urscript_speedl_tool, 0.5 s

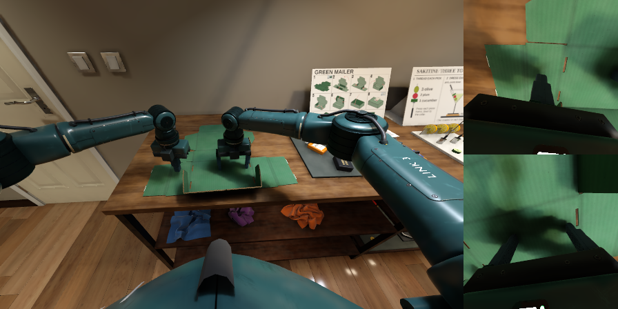R 6 441 432, 0 100 0, 100 0 9, 96. L -204 421 402, -2 100 1, 100 2 -8, 0. Base. Camera 456, 0 66 75, 100 0 0

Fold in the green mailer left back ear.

speedl(in_tool([0.000, 0.000, 0.000, 0.00, 0.00, 0.00]), a=5) # right
rq_move(32) # right
speedl(in_tool([0.132, -0.103, 0.021, 0.10, 0.06, -0.33]), a=5) # left
rq_move(254) # left
set_base([0.000, 0.000, 0.000])
